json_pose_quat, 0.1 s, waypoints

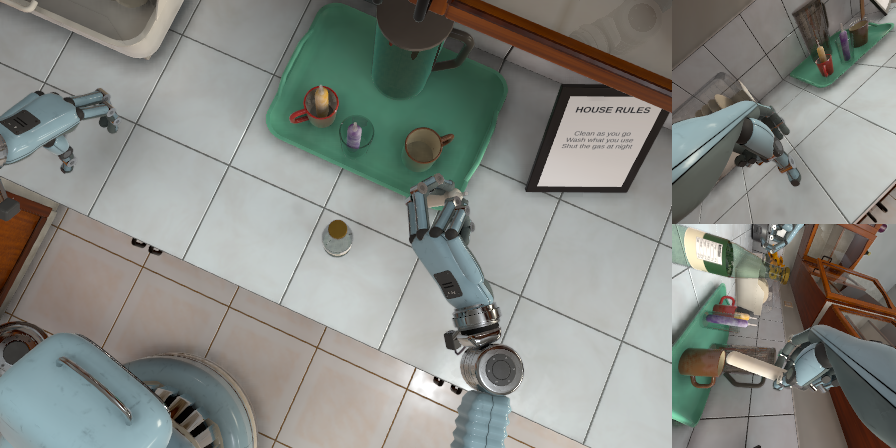R 766 -220 196, 92 8 -38, 6 94 34, 18, tips 16 71 127, 25 105 128, 6 105 127, -10 64 58, -22 62 51. L 532 300 136, -16 -7 -98, -99 5 16, 75, tips 16 -43 128, 25 -135 128, 7 -135 128, -9 -63 71, -20 -61 63. Camera 534 -173 1049, 12 8 -99, 56 -83 0
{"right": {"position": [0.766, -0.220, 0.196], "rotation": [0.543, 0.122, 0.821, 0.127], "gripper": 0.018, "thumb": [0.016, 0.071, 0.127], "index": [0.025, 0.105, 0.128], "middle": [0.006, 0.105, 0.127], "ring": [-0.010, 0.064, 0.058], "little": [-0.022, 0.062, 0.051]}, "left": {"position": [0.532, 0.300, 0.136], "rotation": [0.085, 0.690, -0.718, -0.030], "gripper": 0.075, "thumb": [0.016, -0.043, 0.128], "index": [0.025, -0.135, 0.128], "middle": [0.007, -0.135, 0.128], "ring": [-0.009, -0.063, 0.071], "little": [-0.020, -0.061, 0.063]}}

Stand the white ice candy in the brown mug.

{"right": {"position": [0.814, -0.175, 0.198], "rotation": [0.550, -0.018, 0.828, 0.111], "gripper": 0.003, "thumb": [0.017, 0.088, 0.120], "index": [0.024, 0.094, 0.125], "middle": [0.006, 0.094, 0.124], "little": [-0.021, 0.062, 0.051]}, "left": {"rotation": [0.086, 0.693, -0.715, -0.029], "ring": [-0.009, -0.062, 0.071]}}
